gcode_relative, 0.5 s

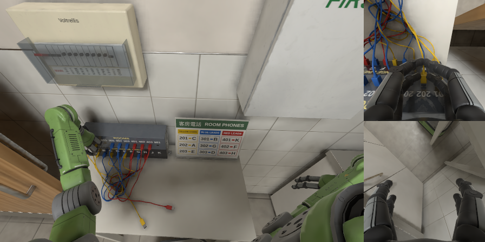R 242 -561 981, 0 0 -100, 77 64 0, 126, tips 18 -74 147, 18 74 147, -18 74 147, -18 -74 147. L 551 374 988, 5 -1 -100, 17 99 0, 0, tips 18 3 145, 18 -6 146, -18 -14 146, -18 11 146. Base. Camera 111 -9 1651, 66 -7 -75, -11 -99 0

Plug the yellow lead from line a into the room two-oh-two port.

T2 G91 G1 X4.0 Y-0.5 Z0.0
T2 M100 (thumb) 0.0 -6.2 -5.0
T2 M100 (index) 0.0 7.3 -8.3
T2 M100 (middle) 0.0 7.8 -8.2
T2 M100 (ring) 0.0 -7.3 -8.1
